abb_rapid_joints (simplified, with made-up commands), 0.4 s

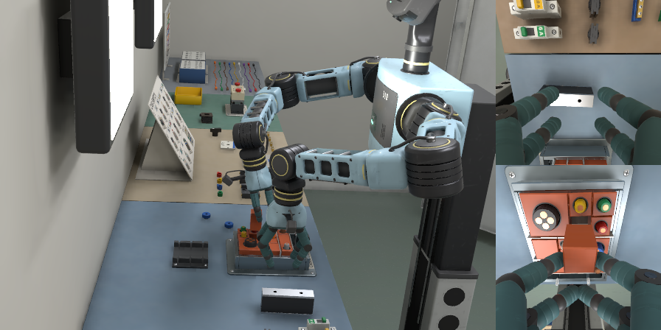R joints 77 18 -94 90 -88 87 -17, 388 -12 1009, -26 0 -97, -1 -100 0, 23, tips 19 -19 130, 19 21 131, -19 6 126, -19 -6 126. L joints 108 76 -121 125 -95 76 48, 380 296 1050, 0 0 -100, 100 -1 0, 38, tips 19 27 131, 19 -27 132, -19 -27 131, -19 26 131. Torso joints 844. Base. Camera 567 1490 1722, -8 -93 -36, -100 6 6
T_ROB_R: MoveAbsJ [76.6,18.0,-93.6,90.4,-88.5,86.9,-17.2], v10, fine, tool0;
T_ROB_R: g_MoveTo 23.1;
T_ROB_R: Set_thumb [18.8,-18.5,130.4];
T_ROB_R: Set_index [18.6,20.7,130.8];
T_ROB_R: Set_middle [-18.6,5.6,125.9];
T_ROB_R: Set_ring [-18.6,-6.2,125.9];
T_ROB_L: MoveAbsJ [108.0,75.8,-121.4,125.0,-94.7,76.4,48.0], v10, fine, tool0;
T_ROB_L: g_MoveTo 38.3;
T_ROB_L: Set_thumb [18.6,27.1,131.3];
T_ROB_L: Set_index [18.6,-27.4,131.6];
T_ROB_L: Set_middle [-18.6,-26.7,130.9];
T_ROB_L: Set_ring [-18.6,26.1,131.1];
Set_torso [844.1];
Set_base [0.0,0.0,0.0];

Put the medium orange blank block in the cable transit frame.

T_ROB_R: MoveAbsJ [76.4,17.9,-94.2,90.4,-89.3,86.5,-18.4], v20, fine, tool0;
T_ROB_R: g_MoveTo 8.4;
T_ROB_R: Set_thumb [18.8,-3.0,124.3];
T_ROB_R: Set_index [18.6,-3.9,120.7];
T_ROB_R: Set_middle [-18.6,-1.9,122.3];
T_ROB_R: Set_ring [-18.6,1.4,122.3];
T_ROB_L: g_MoveTo 37.8;
T_ROB_L: Set_thumb [18.6,27.0,131.3];
T_ROB_L: Set_index [18.6,-27.0,131.6];
T_ROB_L: Set_middle [-18.6,-26.6,131.0];
T_ROB_L: Set_ring [-18.6,25.7,130.7];
Set_base [0.1,0.0,0.0];
